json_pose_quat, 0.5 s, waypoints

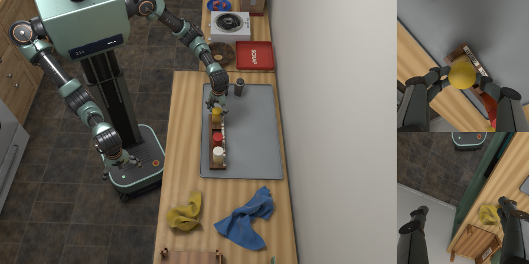R 611 -99 1136, 0 0 -100, 0 100 0, 126, tips 0 -75 146, 12 74 147, -12 74 147. L 410 434 978, 0 -1 -100, 92 40 0, 40, tips 0 29 145, 12 -29 147, -12 -27 146. Base. Camera 1279 -81 2309, -50 24 -83, 44 90 -1
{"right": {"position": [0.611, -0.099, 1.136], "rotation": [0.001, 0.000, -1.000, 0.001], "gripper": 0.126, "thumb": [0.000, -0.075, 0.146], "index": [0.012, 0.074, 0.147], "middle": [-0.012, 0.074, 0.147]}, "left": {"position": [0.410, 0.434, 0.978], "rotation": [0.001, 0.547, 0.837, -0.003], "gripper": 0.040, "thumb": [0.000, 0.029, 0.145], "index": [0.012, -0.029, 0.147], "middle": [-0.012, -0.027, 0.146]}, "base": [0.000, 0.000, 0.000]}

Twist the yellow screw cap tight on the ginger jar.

{"left": {"position": [0.409, 0.436, 0.976], "rotation": [0.000, 0.596, 0.803, 0.000], "gripper": 0.025, "thumb": [0.000, 0.011, 0.140], "index": [0.012, -0.014, 0.143], "middle": [-0.012, -0.015, 0.144]}}
